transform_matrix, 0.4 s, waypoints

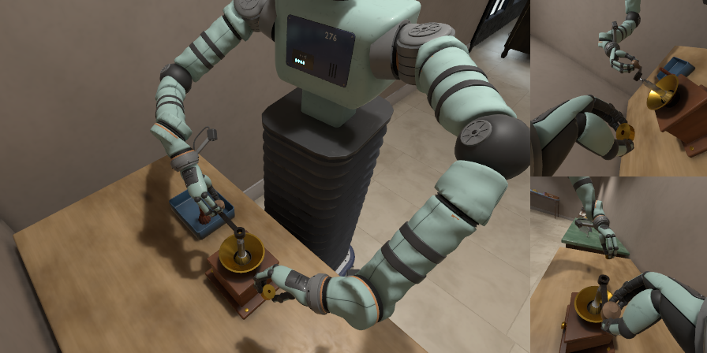R 444 5 1055, -27 35 -90, 69 72 8, 21, tips 12 17 104, 19 51 105, 5 50 105. L 515 228 1034, 25 -38 -89, -16 89 -42, 20, tips 11 -22 104, 20 -55 105, 5 -54 105. Base. Camera 729 417 1653, -52 -47 -72, -66 75 -1
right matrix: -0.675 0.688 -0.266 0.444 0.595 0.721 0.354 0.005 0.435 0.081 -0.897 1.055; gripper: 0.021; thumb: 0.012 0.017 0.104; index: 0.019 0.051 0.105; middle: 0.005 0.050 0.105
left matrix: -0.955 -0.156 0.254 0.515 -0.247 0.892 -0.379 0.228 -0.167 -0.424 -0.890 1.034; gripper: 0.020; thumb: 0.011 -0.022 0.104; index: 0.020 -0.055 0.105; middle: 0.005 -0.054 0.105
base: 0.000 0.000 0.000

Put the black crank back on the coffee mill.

right matrix: -0.678 0.686 -0.264 0.444 0.583 0.720 0.375 0.003 0.448 0.100 -0.888 1.042; gripper: 0.006; thumb: 0.013 0.039 0.099; index: 0.018 0.040 0.101; middle: 0.004 0.040 0.101
left matrix: -0.955 -0.156 0.254 0.514 -0.247 0.892 -0.379 0.228 -0.167 -0.425 -0.890 1.034; gripper: 0.005; thumb: 0.014 -0.038 0.100; index: 0.018 -0.044 0.103; middle: 0.006 -0.049 0.103
